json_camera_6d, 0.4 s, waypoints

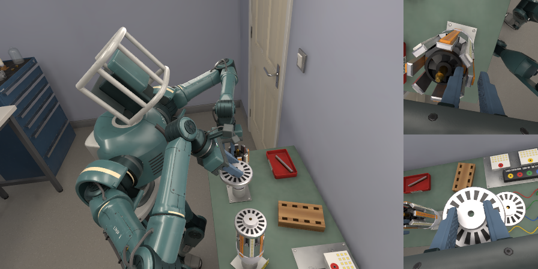R 97 93 726, 70 48 53, 16 62 -77, 36. L 104 74 1017, 11 78 62, -99 13 1, 23. Base. Camera 964, -11 -77 -63
{"right": {"position": [0.097, 0.093, 0.726], "rotation": [0.695, -0.623, -0.359, 0.156, 0.618, -0.771], "gripper": 0.036}, "left": {"position": [0.104, 0.074, 1.017], "rotation": [0.066, 0.612, -0.788, -0.992, 0.126, 0.015], "gripper": 0.023}, "base": [0.000, 0.000, 0.000]}

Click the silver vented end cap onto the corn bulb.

{"right": {"position": [0.108, 0.056, 0.799], "rotation": [0.651, -0.706, -0.279, 0.303, 0.579, -0.757], "gripper": 0.001}, "left": {"position": [0.114, 0.007, 0.991], "rotation": [0.048, 0.556, -0.830, -0.986, 0.158, 0.049], "gripper": 0.023}, "base": [0.000, 0.000, 0.000]}
